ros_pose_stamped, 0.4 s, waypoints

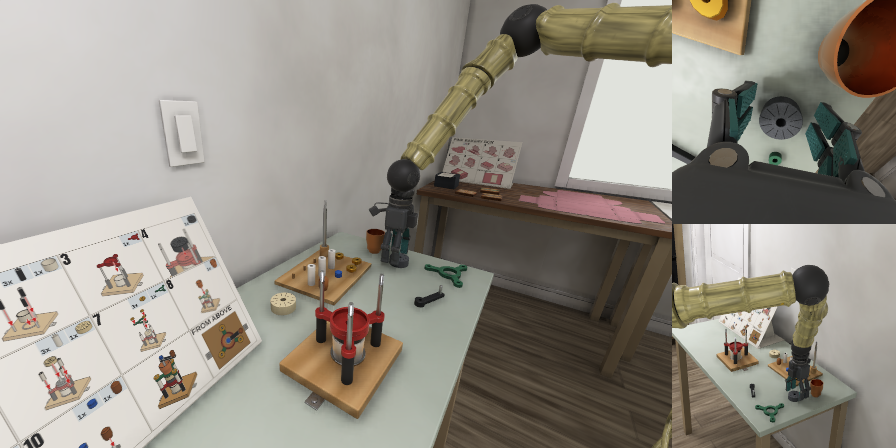R 594 -572 30, 0 0 -100, -47 -88 0, 76. Base. Camera 769 244 423, 0 -94 -35, -100 -1 3
pose: {position: {x: 0.5935, y: -0.5724, z: 0.0303}, orientation: {x: 0.970, y: -0.242, z: 0.000, w: 0.000}}
gripper: {position: 0.0756}
base: {forward: 0.0000, left: 0.0000, turn_left: 0.000}

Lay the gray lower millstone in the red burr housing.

pose: {position: {x: 0.5932, y: -0.5725, z: 0.0288}, orientation: {x: 0.970, y: -0.242, z: 0.001, w: 0.000}}
gripper: {position: 0.0486}
base: {forward: -0.0001, left: 0.0000, turn_left: 0.000}
